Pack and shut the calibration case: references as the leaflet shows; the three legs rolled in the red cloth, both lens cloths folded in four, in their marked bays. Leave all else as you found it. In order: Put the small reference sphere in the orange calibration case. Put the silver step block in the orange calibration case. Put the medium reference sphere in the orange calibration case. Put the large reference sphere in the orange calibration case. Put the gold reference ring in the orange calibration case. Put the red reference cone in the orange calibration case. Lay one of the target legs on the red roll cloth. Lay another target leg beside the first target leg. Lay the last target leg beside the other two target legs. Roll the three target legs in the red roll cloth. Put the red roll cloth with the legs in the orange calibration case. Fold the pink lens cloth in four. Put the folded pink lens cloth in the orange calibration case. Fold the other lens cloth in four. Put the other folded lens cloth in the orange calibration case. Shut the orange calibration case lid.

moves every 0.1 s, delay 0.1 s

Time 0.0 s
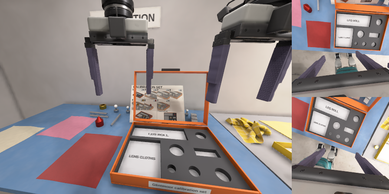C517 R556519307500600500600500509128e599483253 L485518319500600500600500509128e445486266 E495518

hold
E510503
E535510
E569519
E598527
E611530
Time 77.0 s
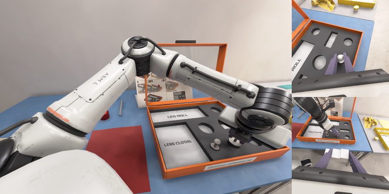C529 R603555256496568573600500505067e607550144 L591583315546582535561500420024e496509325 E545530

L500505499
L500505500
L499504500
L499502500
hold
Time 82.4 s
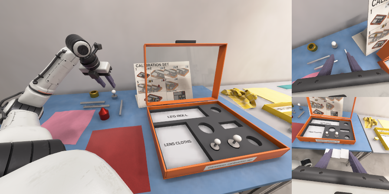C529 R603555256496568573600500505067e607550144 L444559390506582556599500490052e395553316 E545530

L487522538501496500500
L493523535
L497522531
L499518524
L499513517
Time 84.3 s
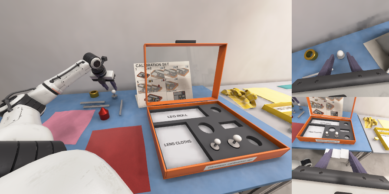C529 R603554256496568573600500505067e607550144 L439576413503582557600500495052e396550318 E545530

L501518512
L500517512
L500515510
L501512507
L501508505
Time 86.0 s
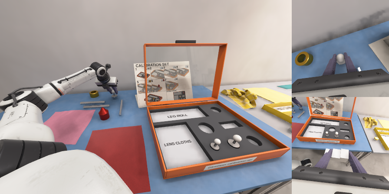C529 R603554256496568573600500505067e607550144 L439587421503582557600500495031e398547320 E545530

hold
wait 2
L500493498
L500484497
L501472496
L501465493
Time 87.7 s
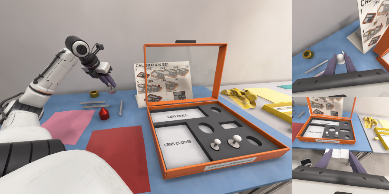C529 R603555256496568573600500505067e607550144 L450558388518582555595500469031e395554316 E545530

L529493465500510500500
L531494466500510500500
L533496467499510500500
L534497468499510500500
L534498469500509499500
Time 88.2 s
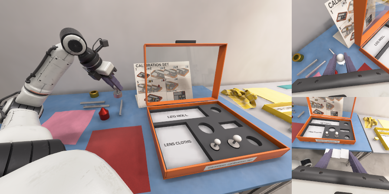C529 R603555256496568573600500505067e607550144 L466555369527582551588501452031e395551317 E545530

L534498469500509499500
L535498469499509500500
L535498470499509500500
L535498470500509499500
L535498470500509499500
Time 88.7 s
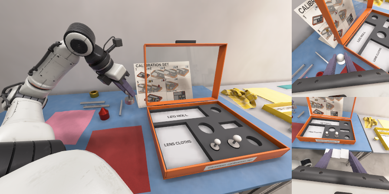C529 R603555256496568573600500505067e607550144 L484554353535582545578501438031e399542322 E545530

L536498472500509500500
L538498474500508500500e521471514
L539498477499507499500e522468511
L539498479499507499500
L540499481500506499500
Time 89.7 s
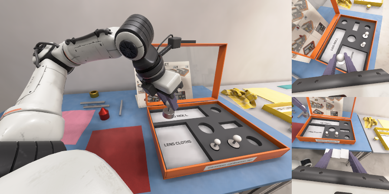C529 R603555256496568573600500505067e607550144 L528554329544583535561501421031e430512335 E545530

L543499492500503499500e539484501
L544500493500503499500e540487499
L544500494501503499500e540490498
L544500494501502499500e540492496
L544499494500502499500e540493494
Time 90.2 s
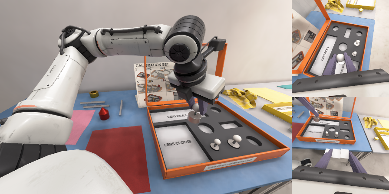C529 R603555256496568573600500505067e607550144 L552555324547582532556501417031e453503335 E545530

L543500494500502499500e539496493
L543499494501502499500e538498492
L544500494501502499500e538500490
L544500494500503499500e537502489
L544501495e536504488
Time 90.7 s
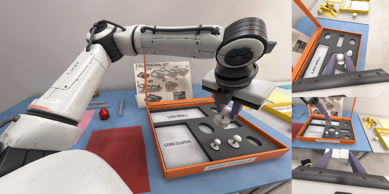C529 R603555256496568573600500505067e607550144 L576556320548582530553501415031e475501330 E545530

L543502496500502499500e536506486
L543504496501502499500e535508485
L543506498501502499500e534510484
L542510499e533513483
L538517503e530518485
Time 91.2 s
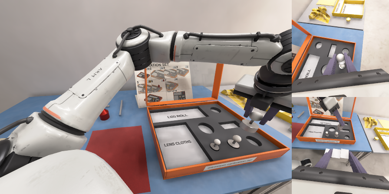C529 R603555256496568573600500505067e607550144 L600560317549583528549500413031e496505322 E545530

L533524506e526520487
L524528506e518519492
L515527505e512518497
L507522504e505512500
L501517502e501507502
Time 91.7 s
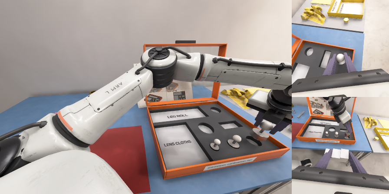C529 R603555256496568573600500505067e607550144 L616573318549582528549500413031e509516316 E545530

L499509501e499503502
hold
hold
hold
hold
hold
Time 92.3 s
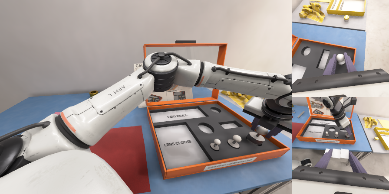C529 R603555256496568573600500505067e607550144 L616579319550582528549500413031e510518316 E545530

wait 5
L499499498
hold
L499500498500501499500
L500501499
L500501500500500500500
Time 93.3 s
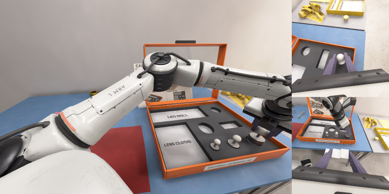C529 R603555256496568573600500505067e607550144 L616579318550582528548500412031e510518317 E545530

L500502500
L499502500
L499502500
hold
hold
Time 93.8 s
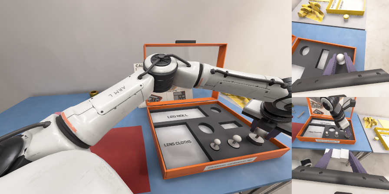C529 R603555256496568573600500505067e607550144 L616581318550582528548500412031e510518317 E545530

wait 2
L500500500
L500501500
L499503500
L499503499
L499504500
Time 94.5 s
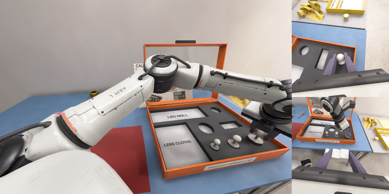C529 R603555256496568573600500505067e607550144 L616582318550582528548500412031e510519317 E545530

L499504500
L499503500
L500501499
hold
hold
hold
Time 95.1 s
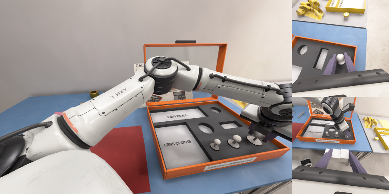C529 R603555256496568573600500505067e607550144 L616584318550582528548500413031e510520317 E545530

L500500500500500500521
hold
hold
hold
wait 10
L499492500
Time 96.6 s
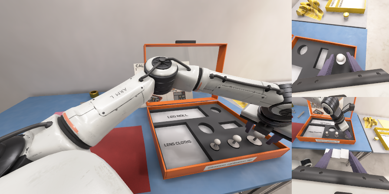C529 R603555256496568573600500505067e607550144 L617584318550582528548500413052e510520317 E545530

L498483499
L498472499
L496466499500500500503e495482497
L485466501500499500500e486478503
L472469504500497500504e477478510
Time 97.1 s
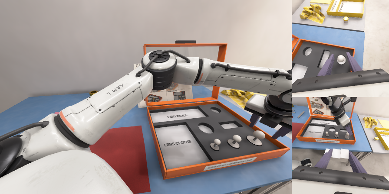C529 R603555256496568573600500505067e607550144 L615574318550582528548500412052e509515317 E545530

L462477507500496501500e470480515
L457484507499496501500e466483518
L454489508499496501500e463486519
L453492509499496501503e462489517
L453494508499495501500
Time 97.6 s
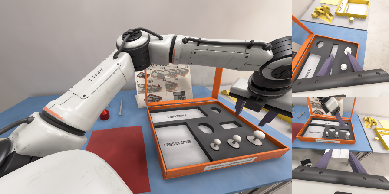C529 R603555256496568573600500505067e607550144 L595562321548582531554500416056e492505325 E545530

L452494508499495501500
L452494509499496501500
L452495509500496502504
L453496509500495502500e462496507
L453495508499495502500e460498505
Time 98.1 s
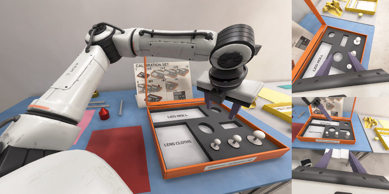C529 R603555256496568573600500505067e607550144 L569558326545583534560500420063e470502333 E545530

L452495508499495501500e459502505
L453495509499495501503e459505504
L453495509499495502500e459507502
L453496509499495502500e459510500
L453496511500495501500e459513499
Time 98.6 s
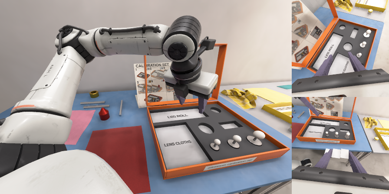C529 R603555256496568573600500505067e607550144 L543555330541584537567499426066e447504335 E545530

L452497512500495501503e459516497
L453497513499494501500
L453498514499493502500
L454498516499493502500
L454499517499493501504
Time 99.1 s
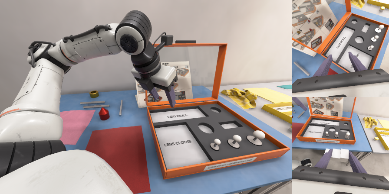C529 R603555256496568573600500505067e607550144 L518553337536584540575499433069e424514333 E545530

L454500519499492501500
L454500520499492501500
L455500521499491502500
L456501522499491502503
L457502523500491501500
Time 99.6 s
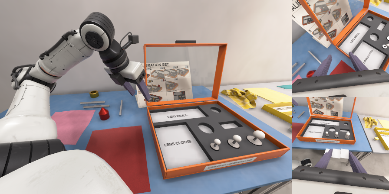C529 R603555256496568573600500505067e607550144 L493553347530585543583499444073e407531328 E545530

L456502524500490501500
L457502526499490501500
L458503526499490501504
L458504526499489501500
L458504526499489501500
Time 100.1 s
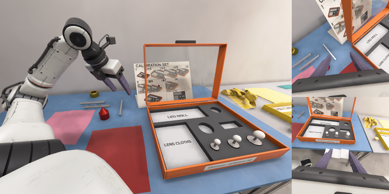C529 R603555256496568573600500505067e607550144 L469554360522586546591499459080e398545321 E545530

L458503526500490501500
L458504526500490501504
L458503526500490501500
L458503526500489501500e491499488
L458504526500489501500e489493486
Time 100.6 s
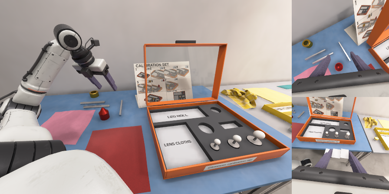C529 R603555256496568573600500505067e607550144 L446556374512587548597499477084e394552315 E545530

L458504527500490501503e491492489
L459504528500490501500e495495494
L460505528500490501500
L461506528500490501500
L462508530500490501503
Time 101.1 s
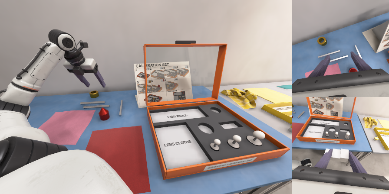C529 R603555256496568573600500505067e607550144 L424559389502588547600499496087e390549311 E545530

L464511532500490501500
L467514533501491501500
L472518535501492500500
L477521536501492500500
L481521534501492501500
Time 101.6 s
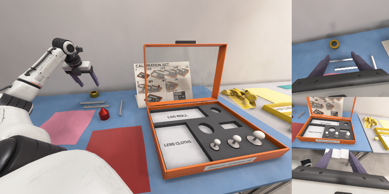C529 R603555256496568573600500505067e607550144 L405566406495589546599499513090e392546314 E545530

L484519530501494501500
L488515524501496501500
L491510517501497501500
L496505510
L499502503501499500500
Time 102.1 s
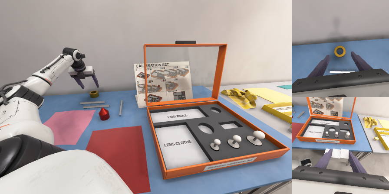C529 R603555256496568573600500505067e607550144 L397575420489589545597500523090e397542320 E545530

L500500501
hold
hold
hold
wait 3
L500504502
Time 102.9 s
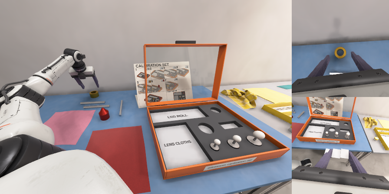C529 R603555256496568573600500505067e607550144 L396575421489588546597500524090e397542320 E545530

L499508504500500500497
L498513506
L498516508
L498519510
L497520511
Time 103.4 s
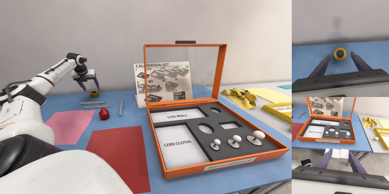C529 R603555256496568573600500505067e607550144 L396582424489588545597500524087e398542321 E545530

L497519510
L498517509501500500497
L499514507
L499509504
L499504502
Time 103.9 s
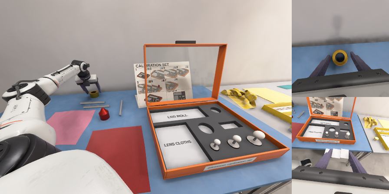C529 R603555256496568573600500505067e607550144 L395591429488588546597500524084e400542323 E545530

hold
hold
L499500500500500500460
L499500500500500500460
L500500500500500500460
L501500500500500500460
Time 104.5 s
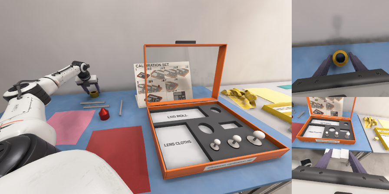C529 R603555256496568573600500505067e607550144 L394592429488588546597500524065e401542324 E545530

L500500500500500500490
L500500500500500500490
L500500500500500500490
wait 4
L500493499
L501484498
L501474496
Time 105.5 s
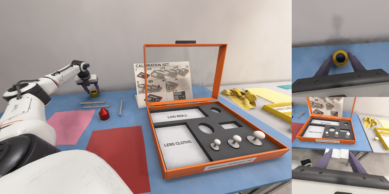C529 R603555256496568573600500505067e607550144 L395590429488588546597500524065e401542323 E545530

L502467495
L507465489500502500500
L513466482500504500500
L517471474500506500500e489507490
Re500501501 L521477470500507500500e488510487
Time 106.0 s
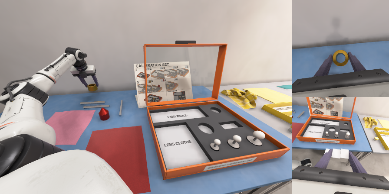C529 R603555256496568573600500505067e607550144 L399572422490588546598500520065e399541322 E545530

L524481468500508500500e489510487
L525483468499509499500
L525484467499509499500
L526484467499509500500
L527485467499508500500
